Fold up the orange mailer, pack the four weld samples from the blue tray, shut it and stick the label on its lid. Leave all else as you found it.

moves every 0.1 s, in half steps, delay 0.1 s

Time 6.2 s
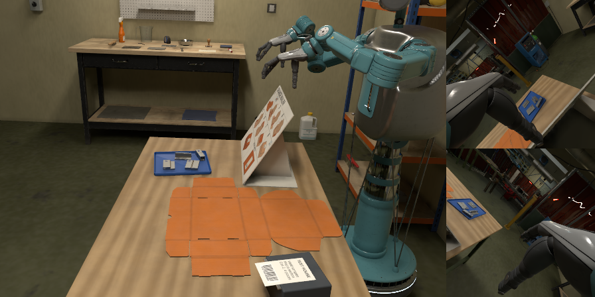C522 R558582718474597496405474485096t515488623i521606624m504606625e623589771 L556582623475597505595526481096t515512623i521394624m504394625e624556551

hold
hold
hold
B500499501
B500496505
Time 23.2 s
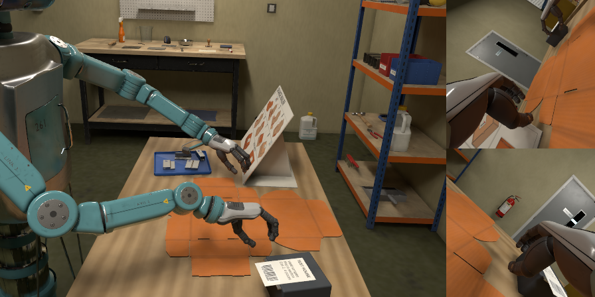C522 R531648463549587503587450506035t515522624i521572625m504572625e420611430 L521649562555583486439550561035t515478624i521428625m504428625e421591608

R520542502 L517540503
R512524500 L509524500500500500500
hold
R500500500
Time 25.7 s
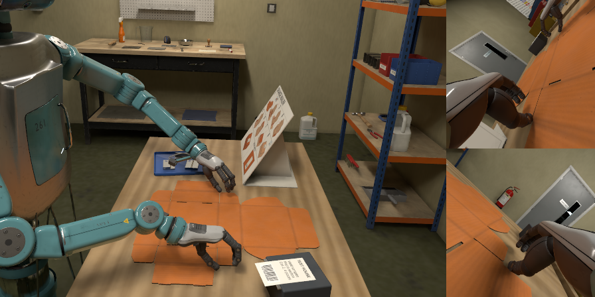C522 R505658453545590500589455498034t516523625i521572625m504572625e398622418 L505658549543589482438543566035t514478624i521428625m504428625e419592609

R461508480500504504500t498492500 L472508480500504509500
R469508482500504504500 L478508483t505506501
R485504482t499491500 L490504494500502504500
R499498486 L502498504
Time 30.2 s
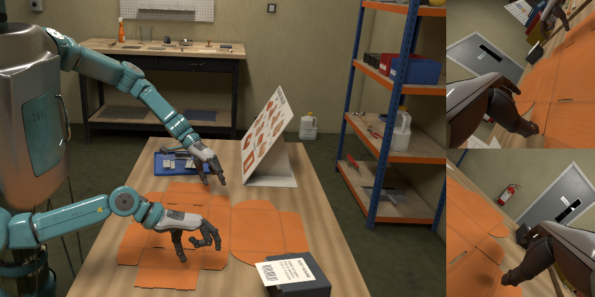C522 R490650455538593499593462499047t515502624i515586621m506543574e383623427 L498647539537591482440538570046t515495623i515412623m506456574e420582610

R432504555500494512500t500510488i501489487e470506499 L481508448511518504500t501489484i501511485e539472476
R432504555499494513500t500511484i500497493e475504500 L479516444515522506500t500490488i500505492
R432506555499494513500t501509487i500498498e473504507 L479520444514522508500t500495493i500503496
R431506557499492513500t499502498i500496499e472504512 L478522446516524509500t499500500i499500500
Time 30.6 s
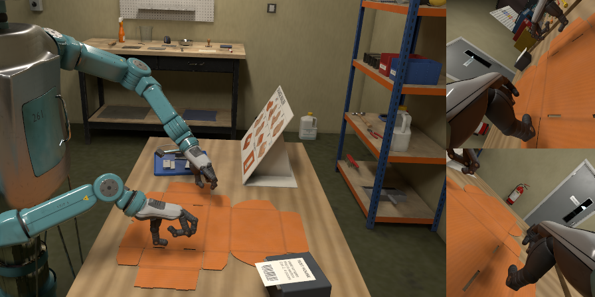C522 R475651467529596500596471503030t516516609i516577608m506543574e376624428 L494650528530594485449529581028t516483607i516423609m506456574e428577604

R431506557499492513500t500505501i502491497m500500497e481502501 L478520446517526507500t500494498i501507497m500500498
R429508556499494513500t500501499i500499500m500501500e484502504 L479520444517524507500t500499499i500502499m501500500
R430506554499494513500t500504497i500498500m500500499e482502511 L478522446516524509500i500500499m500500501
R432506555499494513500t500497497i499504501m500500502e490502506 L479522449516524509500m500500501
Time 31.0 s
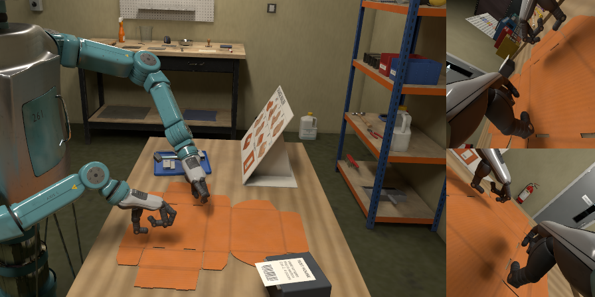C522 R460652479520598501598480508025t516519608i517572607m506544573e372625430 L489655516523597492464516592025t516481606i516426607m507457574e439567590

R435506553499494513500t500498499i500501500e496500502 L480522450514522508500
R441510547500494512500t500499499i499503501e504500498 L484522456512518507500
R448514542501494510500e499500502 L489522471510514503500
R464522530501496507500e494502506 L494524483506508501500
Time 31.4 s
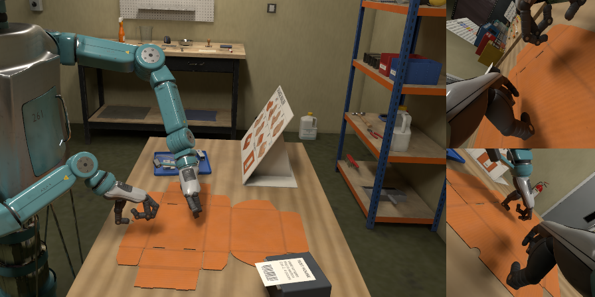C522 R447654489513599501598487512027t516518607i516575608m506543574e371625430 L485660508518598498476507597026t516482606i516425607m506456574e445561572

R478528518500498504500 L494526490503504502500
R491528508 L496526495
R496526502 L498520496
R500518500 L498518499
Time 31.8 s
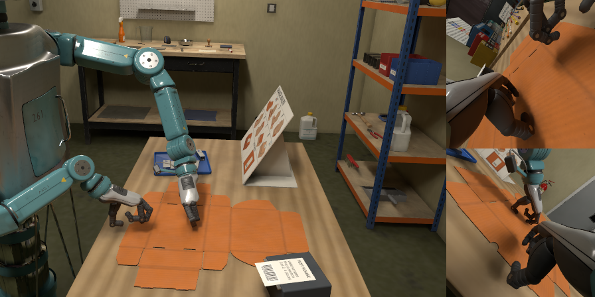C522 R444660492511599501599489513027t516518606i516575608m506543574e369625431 L484665507518598499478505597026t516482606i516425607m506456574e445564568

L500520500
L500524500
Lt501500501
hold
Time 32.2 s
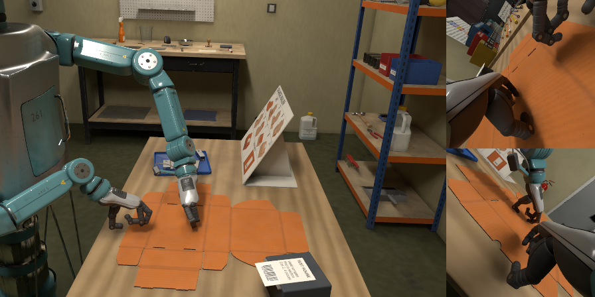C522 R443661492511599501599489513027t516518606i516575608m506543574e369625431 L484665507518598500478504597026t516481606i516425607m506456574e445563567

hold
Lt501501501
hold
R504500500 Li500500501
hold
R505502499
Lt501502502
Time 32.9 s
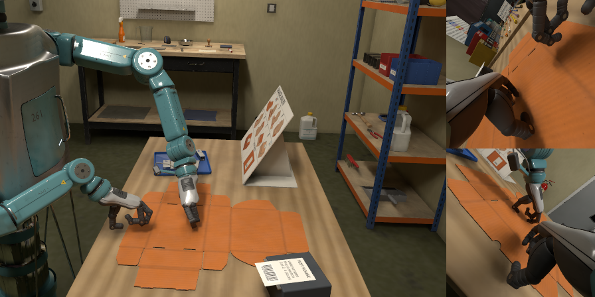C522 R444661492511599501599489513027t516518606i516575608m506543574e369625431 L484665507518598500478503597026t516481606i516425607m506456574e446563567

hold
hold
R504512500
R504522500
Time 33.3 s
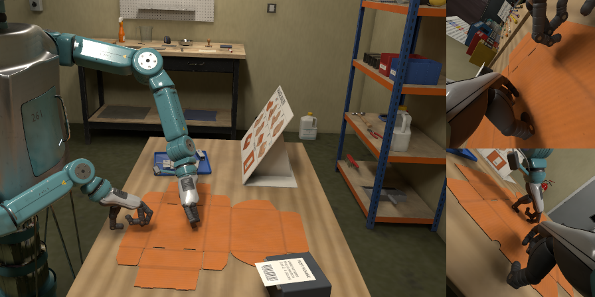C522 R444662492511599501599489513027t516518606i516575608m506543574e369625431 L484665507518598500478504597026t516481606i516425608m506456574e446563567

R506522501
R507516499
R510510499
R513508498t501501500
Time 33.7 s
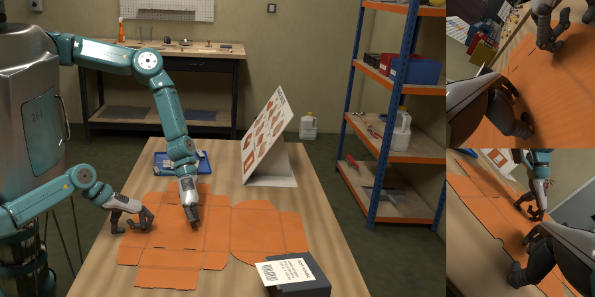C522 R445665492511599501599489513027t516518606i516575608m506543574e370625431 L484665507518598500478504597026t516481606i516425608m506456574e446563566

R515508497
R515506497
R515504497
R514502499
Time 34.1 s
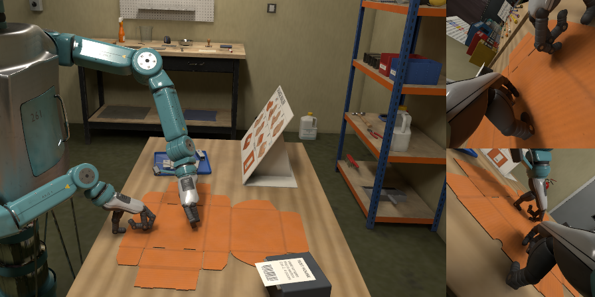C522 R446665492510600501599490513028t517516607i516575608m506543574e371625431 L484665507518598500478504597026t516481606i516425608m506456574e446563566

R514498499
R514492499500500496500t499503499 Lt502502502i500499500
R514488499500500491500t499504499
R514486499501500489500t499504498 L497524501
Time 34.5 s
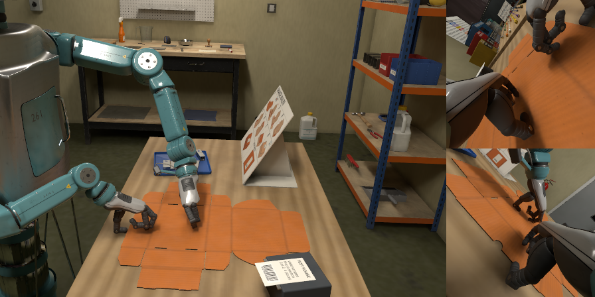C522 R447664492512599501598488513028t516516608i516575608m506543574e371625431 L485665506518598500478504597026t515481606i516424607m506456574e446563566

R513484501501500489500 Lt503503503i500499501
R513484501501500489500t500505498
R511486501501500489500t500502499 Lt504503503
R507488499500498491500t500499501 Lt504504503
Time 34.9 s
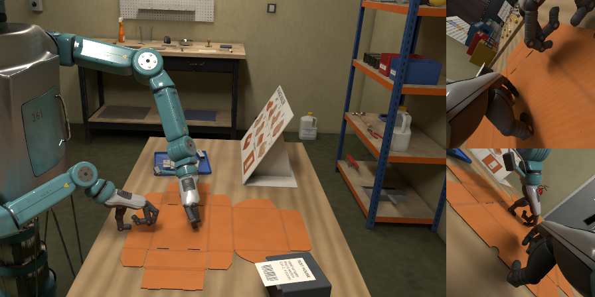C522 R449660492520598502597480513024t516521606i516575608m506543574e370625430 L485665506518598500478504597026t515481606i516424607m506456574e446563566

R507486499501500494500
R507486499501500494500 Lt505504503
R509486500t500499500
R512484500500500500500
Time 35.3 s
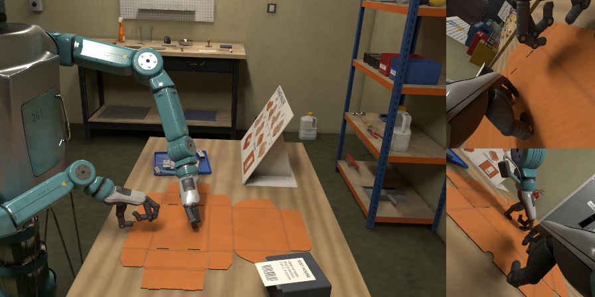C522 R451657492524597503596475514025t516519607i516575608m506543574e370625430 L485665506518598500478504597026t515481606i516425608m506456574e446563566

R517480498501500503500 Li499499501
R519482499500500504500 Lt506504503
R513488501
hold
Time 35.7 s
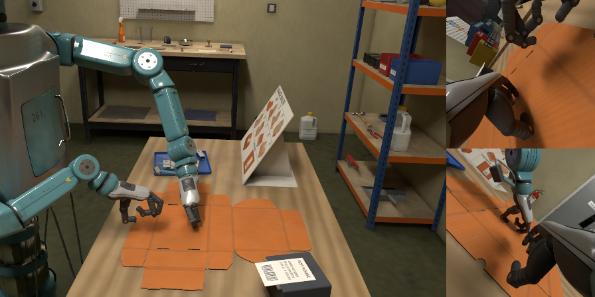C522 R453653492522597503596477513026t516519607i516575608m506543574e373625431 L485665506518598500478504597026t515481606i516425608m506456574e446563566

Lt506504503
hold
Lt507504503
hold
hold
Li500499500
R502502501
Lt507505503
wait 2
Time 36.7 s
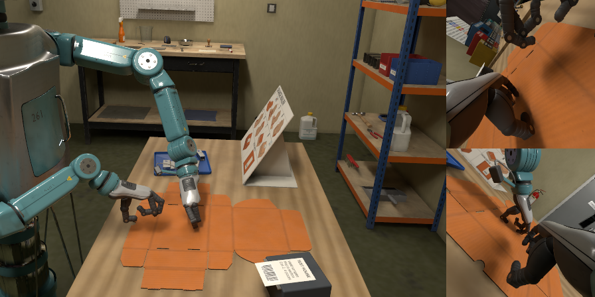C522 R453653492522597503596477513026t516519607i516575608m506543574e373625431 L485665506518598500478504597026t516482606i516424608m506456574e446563566

R500486500e507498495 L493512501
R502474497500496500500 L495496501
R502474485498484499500 L494480506i500501500
R502482471497472501500 L491466516496500500500t502502501
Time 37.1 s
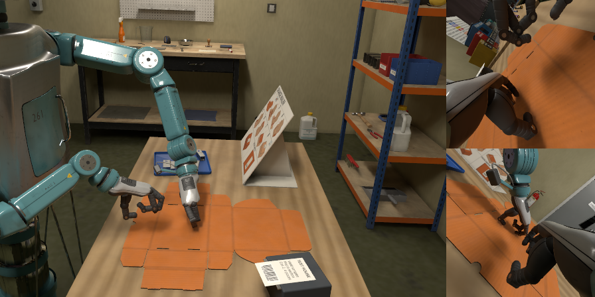C522 R454649490523597503596477518026t516519607i516575608m506543574e375624428 L484663507517599500478504598030t522486609i516424608m506456574e446561568

R503492458496458500500 L479466532495500501500t496497499
R503502451496450500500 L463474548493500501500t494496498
R500508447497446498500 L451482562493498501500
R500510447497446498500 L443488571492498502500
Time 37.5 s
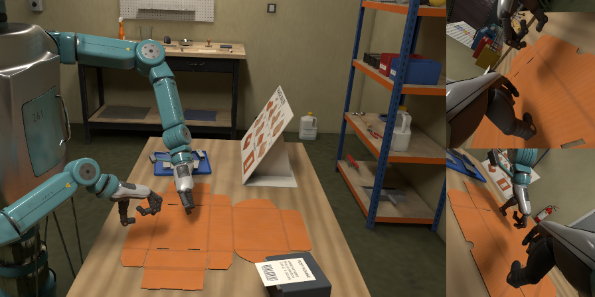C522 R454649481522597507584478550026t516519607i516575608m506543574e381616406 L478657516517598496478508597027t517483607i516425608m506456574e442560586

R500510447496446500500 L441490572492500502500t499499499
R503510446496446500500 L441490572492500502500
R503510446496446500500 L441492572491500504500
R501510445496446500500 L442494573491500504500
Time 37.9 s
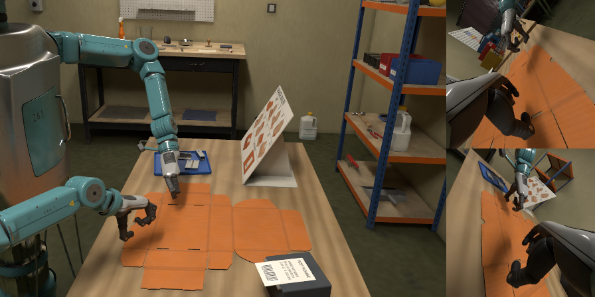C522 R454651470519598512557479579026t516519607i516575608m506543574e389599387 L465654531516598490477514596026t516481607i516425608m506456574e431561606

R503512446496448500500 L446496566492500502500
R504516452496454500500 L453502558495500501500
R505524464497466501500 L465516542496500502500
R502532476499478502500 L479526525
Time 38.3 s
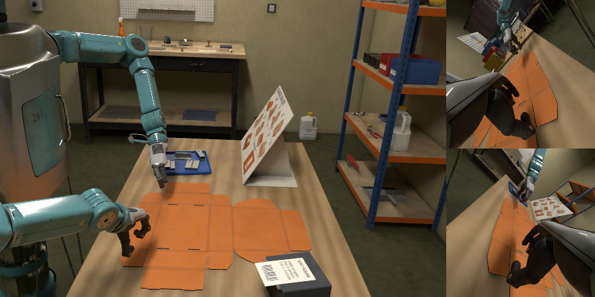C522 R454654460515598514529482594026t516519607i516575608m506543574e397586381 L455655543515598485477518596026t516481607i516425608m506456574e421560618

R501536489500488500500 L491532511499500502500
R499532497 L498528503
R500520500 L500516500
hold
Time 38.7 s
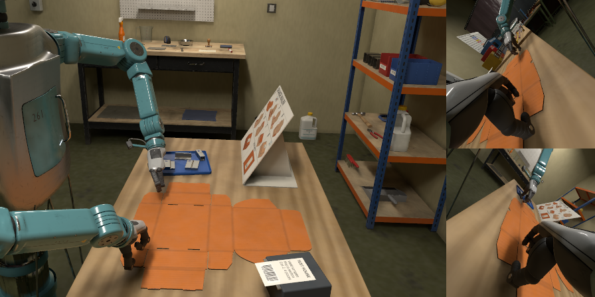C522 R454660459515598515524482595026t516519607i516575608m506543574e398588383 L454660545514598485477518595026t516481607i516425608m506456574e421564617

L500502500
hold
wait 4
R497500501
hold
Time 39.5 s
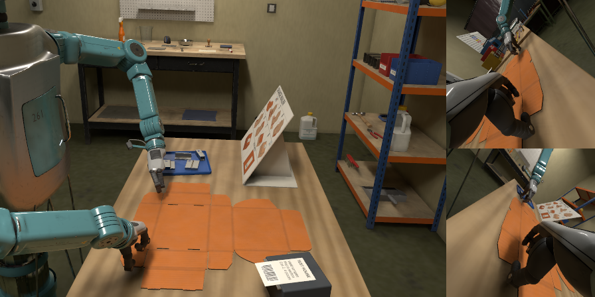C522 R454660459515598515524482595026t516519607i516575608m506543574e398588383 L454660545514598485476518595026t516481607i516425608m506456574e421564617

hold
hold
R500512500 L500512500
R498524499 L498524499
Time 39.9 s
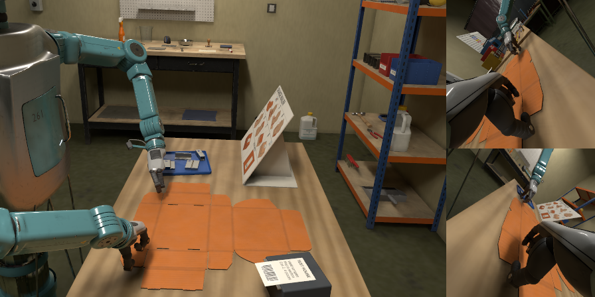C522 R454661459515598515524482595026t516519607i516575608m506543574e398589383 L454661545514598485476518595026t516481607i516425608m506456574e421565617

R499524502 L498524499
R500516504 L499516497
R501508507 L499508493
R500504509 L500506491
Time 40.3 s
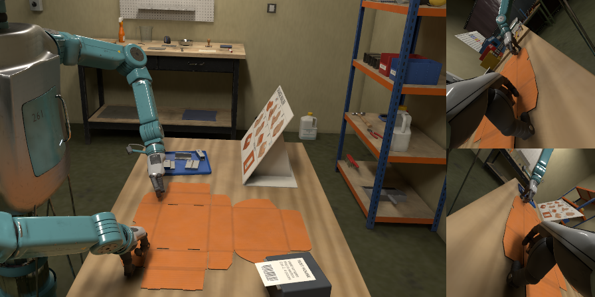C522 R454664460515598515524482595026t516519606i516575608m506543574e398590384 L454664544514598485476518595026t516481606i516425608m506456574e421568616

R499504511 L501504489
R499504511 L499504490
R500502509t501500500
R500500509 L499506493t501499500
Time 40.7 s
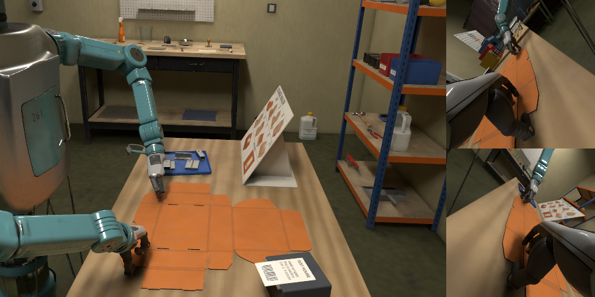C522 R454664460515598514524483596027t515517607i516575608m506543574e398591385 L454664544514598486476517596027t515483607i516425608m506456574e421568616

R500496509
R501494507t502502500
R501490507502500501500t502503499 L499506493t501498500
R501484507
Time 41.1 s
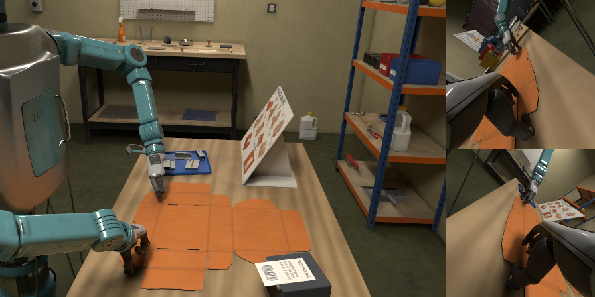C522 R454663461514598514524483596028t516516608i516575608m506543574e398590384 L454664544514598486476517596027t516483607i516425608m506456574e421568616

R501480510
R500478512t501504498
R500474516t501505498 Lt502497500
R500470521t501505497 Lt502497499
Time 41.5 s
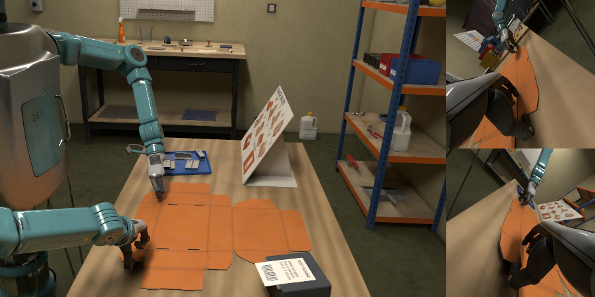C522 R454659461514598514524483596028t516516608i516575608m506543574e398588383 L454664543514598486476517596028t516483607i516425608m506456574e421568616

R501468526 Lt502496499
R500472525t501505497e512492500
R500482509t502505498 L500500500
R500492488 L499492506t502496499
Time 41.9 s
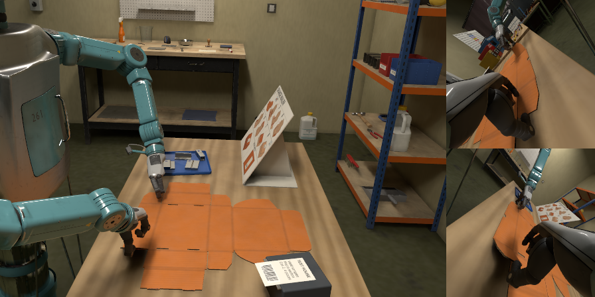C522 R454653464514598514523483596024t517521605i516575608m506543574e400586382 L454664544514598486477517596026t516482606i516425608m506456574e421568616

R497484477503510499500t502501500 L499470506498498499500
R492474477504520498500t499498501 L498448503498498499500t500501500
R487482486505536499500t498497502e456496480 L500438500t499502501
R483494493508548498500e434526490 L504442498
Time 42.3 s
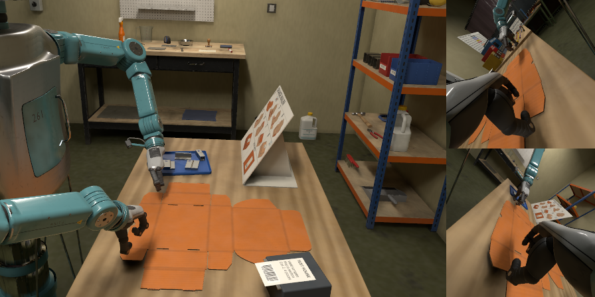C522 R453649460517597514537480591024t517520606i516575608m506543574e394584378 L454655545515598484476519595025t517480606i516425608m506456574e420561619

R481500496511554497500t499498501e418548502 L520458489502500501500
R480502498511558497500 L538478478504500500500
R483502497512562495500 L562498464507500499500
R485504498510564494500 L582514452508498498500
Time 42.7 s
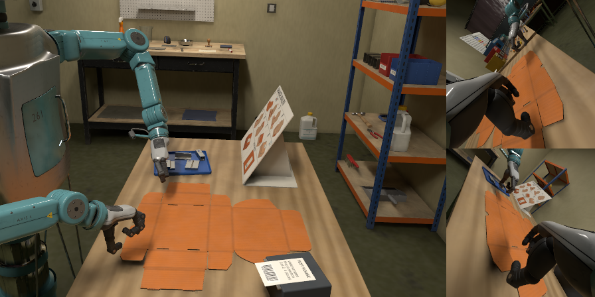C522 R449649460525596514569472566026t516518607i516575608m506543574e376596381 L461650540515598487476516596026t516481607i516425608m506456574e427555613

R483506497509562496500 L593522445508498498500
R485510498509560496500 L596524444508498498500
R488516498508554498500 L596524444510498499500
R490522501505544499500 L596524444510498499500
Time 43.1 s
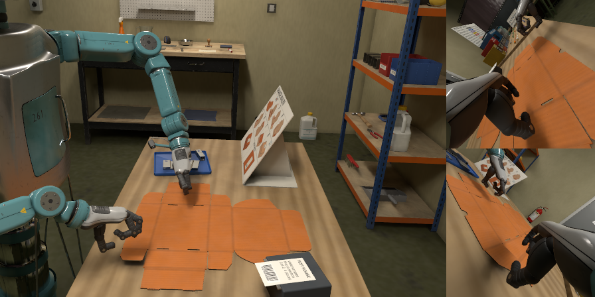C522 R446651459532594509590467530026t516518607i516575608m506543574e355611398 L481655529515599494475510596026t516481607i516425608m506456574e441554590

R497534505504530498500 L593524445509500496500
R504546509501514498500 L587526448507500495500
R507538508 L561534466506498497500
L530540483e493560471
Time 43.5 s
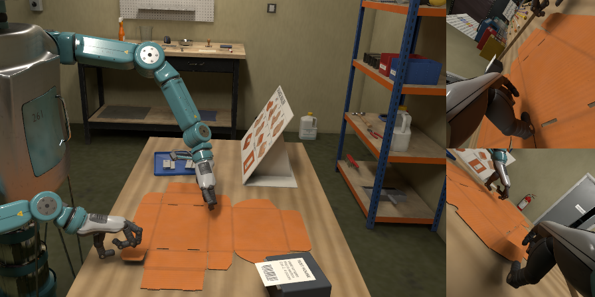C522 R446659460534594506593466517026t516518607i516575608m506543574e349616410 L499660519517599499475505597026t516481607i516425608m506456574e446562568

R501504503500500500500 L507538495e490552494
R499500502 L501530503e491536500
L501518503e496520500
hold
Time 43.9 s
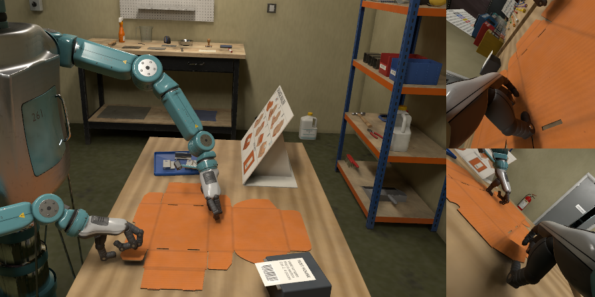C522 R446659460534594506592466517026t516518607i516575608m506543574e349616410 L500665518518598500474505596025t517481606i516425608m506456574e444568567

Lt499501501
Lt499502501
hold
hold
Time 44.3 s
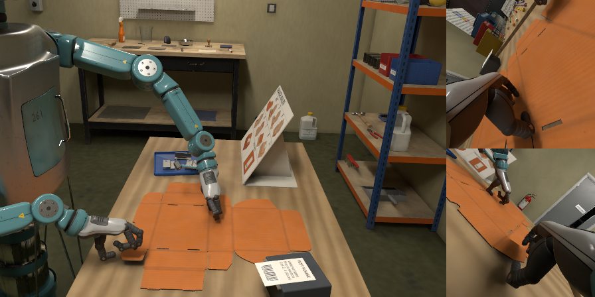C522 R446659460534594506592466517026t516518607i516575608m506543574e349616410 L500665518518598500474504596026t517481606i516425608m506456574e445568567

hold
Lt499502501
hold
R504502500
hold
R504500500 Lt498502501
hold
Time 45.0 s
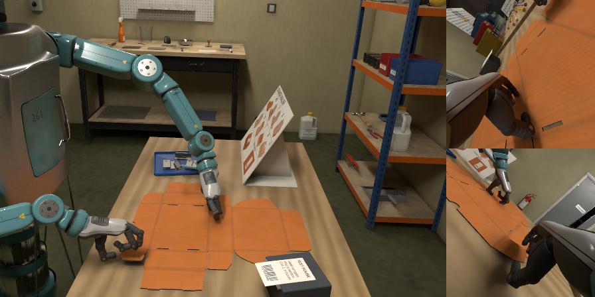C522 R447659460534594506592466517026t516518607i516575608m506543574e349616410 L500665518518598501474504596026t516482606i516425608m506456574e445568567

hold
R505512499
R510522499
R513520498
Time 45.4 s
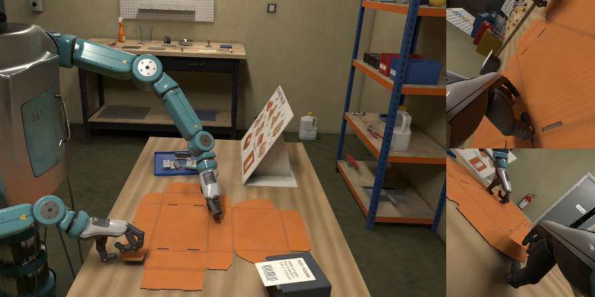C522 R448661460534594506592466517026t516518607i516575608m506543574e350617411 L500665518518598501474504596026t516482606i516425608m506456574e445568567

R513512501
R520506502 Lt499501501
R524504507
R514504520
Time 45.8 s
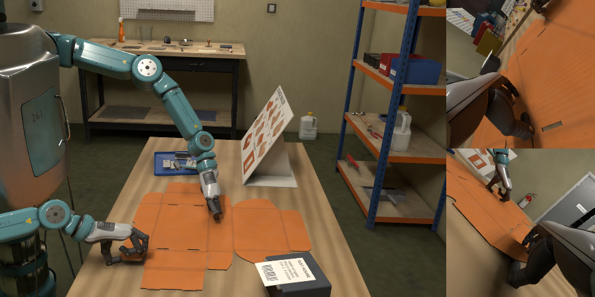C522 R451662460533594506593466517026t516518607i516575608m506543574e353618412 L500665518518598501474504596026t516482606i516425608m506456574e445568567

R502504533
R496504544
R495502550
R494502554t502500500
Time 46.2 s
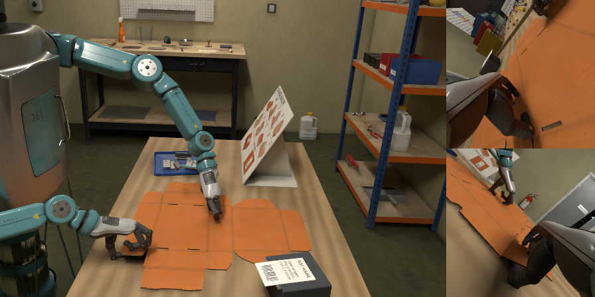C522 R451662468533594506593466517026t515518607i516575608m506543574e353621419 L500665518518598501474504596026t516482606i516425608m506456574e445568567

R498502556e498512547
R498502564e503512552
R502502570e512512548
R502502573t502500500e526512535
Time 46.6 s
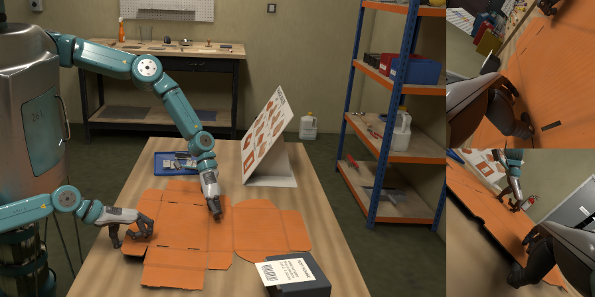C522 R450662481533594506593466517026t516518607i516575608m506543574e354623429 L500665518518598501474504596026t516482606i516425608m506456574e445568567

R504504566e534510526 L498512503
R502502540e522506515 L497494501t499502502
R501502514t502500499e507502504 L491476495
L469468478t501501501e505468528
